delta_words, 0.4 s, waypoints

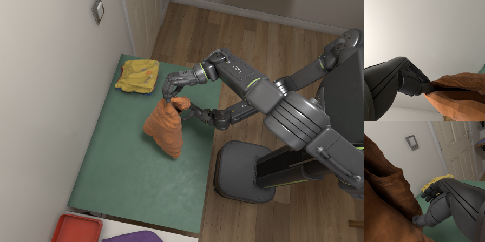R 41 920 384, -88 39 -26, -29 -3 96, 42, tips 12 12 105, 18 66 105, 3 66 105, -10 67 102, -23 69 92. L -4 643 326, -41 72 -56, 91 37 -19, 0, tips 15 -31 106, 17 -42 106, 4 -37 104, -11 -38 102, -23 -40 92. Base. Camera 1155, 6 93 36, 100 -7 0

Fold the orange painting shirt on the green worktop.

R left 20 down 4 near 5 cw 1 tipleft 1 open 1t500500500i500500500m500500500r500500500l500500499 L right 0 tipaway 0t501471487i499515493m500503498r500500500l500500500 B500500500
